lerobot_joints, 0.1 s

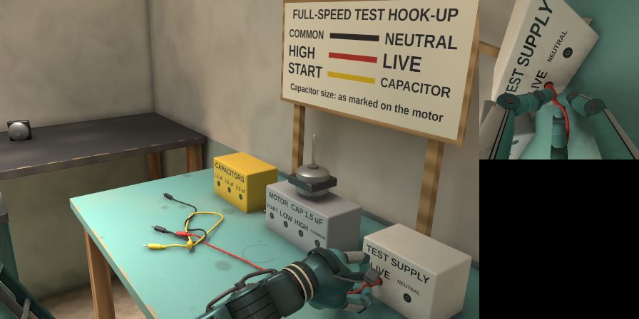R joints -74 20 92 -125 19 -51, 188 625 879, -1 87 -49, 0 -49 -87, 2, tips 0 -18 152, 4 2 152, -4 3 152. Torso joints 540. Base. Camera 628 88 1341, -80 51 -32, 54 84 0
{"j1.pos": -74.3, "j2.pos": 19.9, "j3.pos": 92.3, "j4.pos": -124.6, "j5.pos": 19.3, "j6.pos": -50.7, "grip.pos": 1, "thumb_x.pos": 0.0, "thumb_y.pos": -17.8, "thumb_z.pos": 151.7, "index_x.pos": 4.0, "index_y.pos": 2.3, "index_z.pos": 151.7, "middle_x.pos": -4.5, "middle_y.pos": 2.6, "middle_z.pos": 152.1, "t1.pos": 540.0, "forward.pos": 0.0, "left.pos": 0.0, "turn_left.pos": 0.0}

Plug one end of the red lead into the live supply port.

{"j1.pos": -74.4, "j2.pos": 20.7, "j3.pos": 91.0, "j4.pos": -124.7, "j5.pos": 19.2, "j6.pos": -50.7, "grip.pos": 24, "thumb_x.pos": 0.0, "thumb_y.pos": 11.4, "thumb_z.pos": 133.6, "index_x.pos": -28.5, "index_y.pos": -16.4, "index_z.pos": 120.1, "middle_x.pos": 28.5, "middle_y.pos": -16.4, "middle_z.pos": 120.1, "t1.pos": 539.9, "forward.pos": 0.0, "left.pos": 0.0, "turn_left.pos": 0.0}
